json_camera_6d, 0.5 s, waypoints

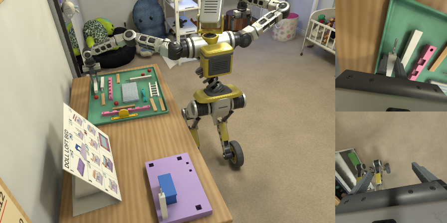R 526 -610 1910, 8 80 60, 97 -20 14, 110. L -492 -207 1797, 7 79 61, 97 -21 15, 19. Base. Camera 913, -8 -80 -60
{"right": {"position": [0.526, -0.610, 1.910], "rotation": [-0.226, -0.569, 0.790, 0.971, -0.196, 0.137], "gripper": 0.110}, "left": {"position": [-0.492, -0.207, 1.797], "rotation": [-0.245, -0.578, 0.778, 0.967, -0.205, 0.152], "gripper": 0.019}, "base": [0.000, 0.000, 0.000]}

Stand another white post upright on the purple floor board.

{"right": {"position": [0.526, -0.610, 1.910], "rotation": [-0.226, -0.569, 0.791, 0.971, -0.196, 0.137], "gripper": 0.110}, "left": {"position": [-0.446, -0.373, 1.876], "rotation": [-0.220, -0.896, 0.385, 0.975, -0.192, 0.110], "gripper": 0.000}, "base": [0.000, 0.000, 0.000]}
